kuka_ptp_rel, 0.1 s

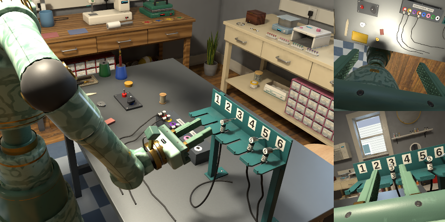R joints 15 89 -73 95 -62 -91 19, 408 -573 298, 97 -1 26, -1 -100 0, 36. L joints 134 4 -99 76 -88 115 -147, 408 -57 574, 1 0 -100, 0 -100 0, 110. Torso joints 455. Camera -13 -1125 760, 43 74 -52, 87 -49 2

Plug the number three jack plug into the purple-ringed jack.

R: PTP_REL {A1 1.20, A2 -0.82, A3 0.74, A4 -1.48, A5 -2.14, A6 3.44, A7 -0.40}
L: PTP_REL {A1 0.00, A2 -0.04, A3 -0.01, A4 -0.05, A5 0.00, A6 0.01, A7 -0.02}
